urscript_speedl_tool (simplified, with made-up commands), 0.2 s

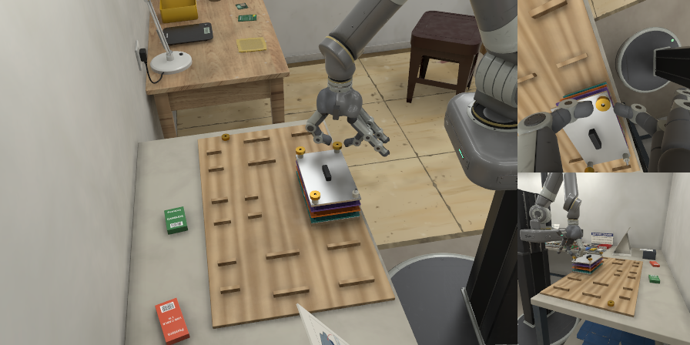R 152 853 1105, 0 100 0, 97 0 -25, 31, tips 0 -28 158, 30 119 162, 0 26 160, -30 123 158. Base. Camera 966, -4 65 76, 100 7 0

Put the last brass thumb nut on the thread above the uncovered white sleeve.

speedl(in_tool([0.006, -0.015, -0.082, 0.01, 0.00, -0.17]), a=5)
rq_move(199)
set_thumb([0.000, -0.006, -0.001])
set_index([0.000, 0.016, -0.012])
set_middle([0.000, 0.009, 0.000])
set_ring([0.000, 0.000, 0.000])
set_base([0.000, 0.000, 0.00])
